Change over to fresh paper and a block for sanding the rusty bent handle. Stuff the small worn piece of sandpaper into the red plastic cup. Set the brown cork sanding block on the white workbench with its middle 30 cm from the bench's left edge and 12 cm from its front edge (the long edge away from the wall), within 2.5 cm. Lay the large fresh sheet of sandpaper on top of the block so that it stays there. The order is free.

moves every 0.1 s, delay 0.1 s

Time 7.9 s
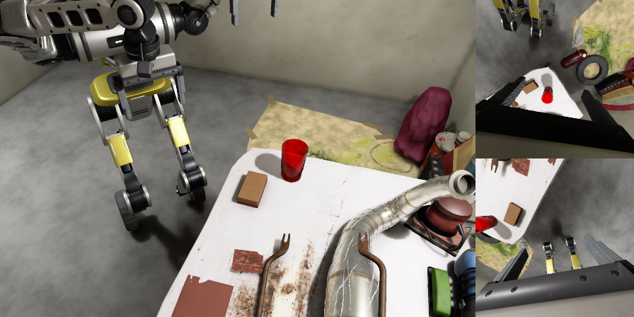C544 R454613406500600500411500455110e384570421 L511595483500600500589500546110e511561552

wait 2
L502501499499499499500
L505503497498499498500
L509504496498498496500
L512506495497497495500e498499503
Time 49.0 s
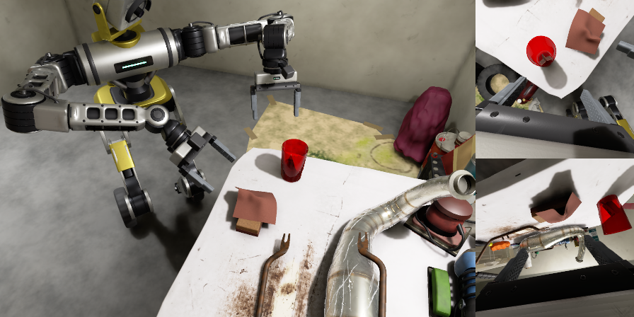C544 R490660400576554463544500590110e379615408 L526651448505595468400503492108e535622533

done
